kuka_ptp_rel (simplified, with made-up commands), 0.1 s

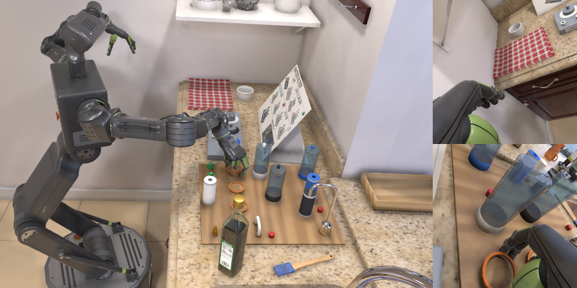R joints 107 46 -121 99 63 -83 115, 533 -324 33, 0 0 -100, 53 -85 0, 53, tips 15 12 124, 23 81 126, 6 80 125, -10 40 61, -21 40 55. L joints 113 107 -62 131 103 -98 26, 260 403 251, 0 -1 -100, -100 0 0, 96, tips 15 12 123, 21 -106 124, 4 -106 125, -13 -107 122, -28 -104 102. Torso joints 420. Base. Camera -95 -1439 1022, 36 74 -57, 92 -39 7

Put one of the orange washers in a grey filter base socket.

R: PTP_REL {A1 0.45, A2 -1.20, A3 0.98, A4 -0.23, A5 0.51, A6 0.09, A7 -1.91}
R: GRIP(38.4)
R: SET_little({little_x -0.4, little_y -0.2, little_z -1.4})
